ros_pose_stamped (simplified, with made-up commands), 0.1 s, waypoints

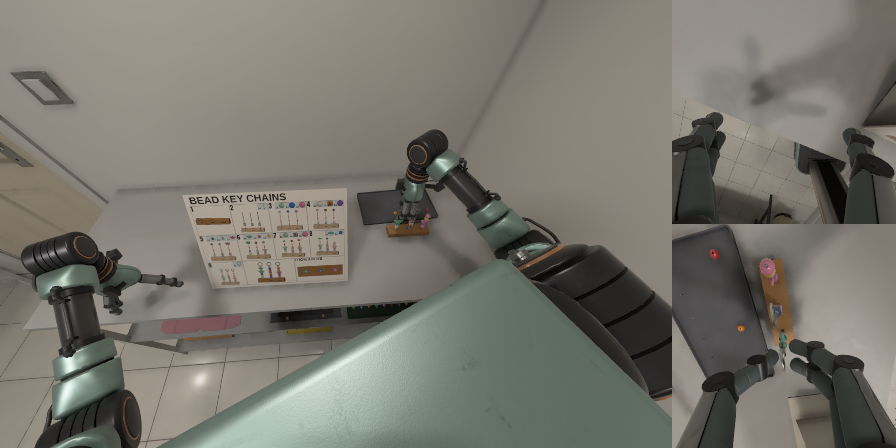R 428 -424 926, 0 0 -100, -88 48 0, 11, tips 0 -15 146, 12 14 146, -12 14 146. L 522 340 876, 0 0 -100, 0 -100 0, 126, tips 0 75 145, 12 -74 147, -12 -74 147. Base. Camera 119 -33 1486, 52 -26 -81, -44 -90 0
right_pose: {position: {x: 0.4281, y: -0.4236, z: 0.9258}, orientation: {x: 0.509, y: -0.861, z: -0.001, w: 0.002}}
right_gripper: {position: 0.0113}
right_thumb: {thumb_x: 0.0000, thumb_y: -0.0146, thumb_z: 0.1455}
right_index: {index_x: 0.0115, index_y: 0.0136, index_z: 0.1462}
right_middle: {middle_x: -0.0115, middle_y: 0.0140, middle_z: 0.1464}
left_pose: {position: {x: 0.5221, y: 0.3398, z: 0.8761}, orientation: {x: -1.000, y: 0.000, z: 0.001, w: 0.001}}
left_gripper: {position: 0.1261}
left_thumb: {thumb_x: 0.0000, thumb_y: 0.0751, thumb_z: 0.1454}
left_index: {index_x: 0.0115, index_y: -0.0741, index_z: 0.1465}
left_middle: {middle_x: -0.0115, middle_y: -0.0741, middle_z: 0.1465}
base: {forward: 0.0000, left: 0.0000, turn_left: 0.000}

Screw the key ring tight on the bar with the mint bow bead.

right_pose: {position: {x: 0.4285, y: -0.4237, z: 0.9259}, orientation: {x: 0.503, y: -0.865, z: 0.000, w: 0.001}}
right_gripper: {position: 0.0055}
right_thumb: {thumb_x: 0.0000, thumb_y: -0.0096, thumb_z: 0.1455}
right_index: {index_x: 0.0115, index_y: 0.0096, index_z: 0.1462}
right_middle: {middle_x: -0.0115, middle_y: 0.0090, middle_z: 0.1464}
left_pose: {position: {x: 0.5222, y: 0.3401, z: 0.8760}, orientation: {x: -1.000, y: 0.000, z: 0.001, w: 0.000}}
base: {forward: 0.0001, left: -0.0001, turn_left: 0.001}
